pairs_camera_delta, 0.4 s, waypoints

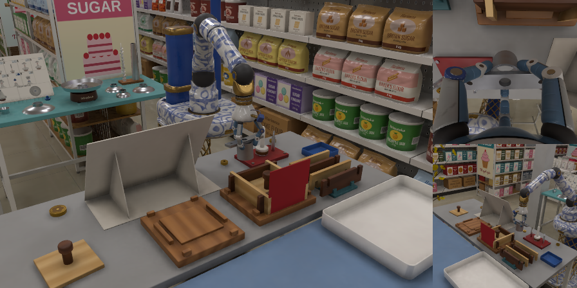R 106 -3 1423, 6 93 36, -100 8 -4, 54, tips 0 -33 146, 29 15 146, -34 19 147. Base. Camera 700, -1 -91 -41

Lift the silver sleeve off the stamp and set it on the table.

position x=-7 y=+55 z=+11 rotation rx=+3.4 ry=-0.8 rz=+1.6 grip=-15 thumb thumb_x=+0 thumb_y=+7 thumb_z=-2 index index_x=-11 index_y=-2 index_z=-3 middle middle_x=+14 middle_y=-8 middle_z=-4 | base forward=+0 left=+0 turn_left=+0.0
